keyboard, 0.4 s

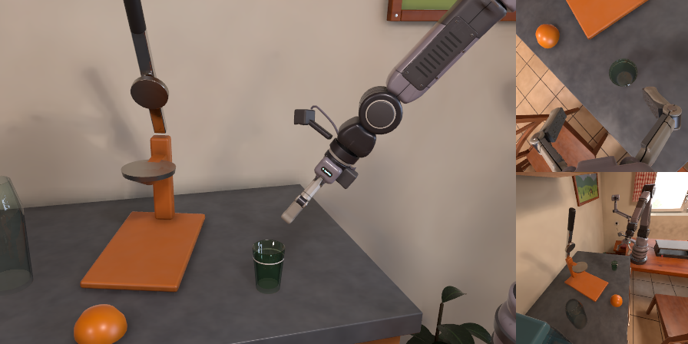R 59 311 701, -56 82 11, 33 9 94, 92. Camera 478, 0 33 94, 100 -1 0

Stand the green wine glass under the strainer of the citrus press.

> d2 f54 w33 i7 q1 j9
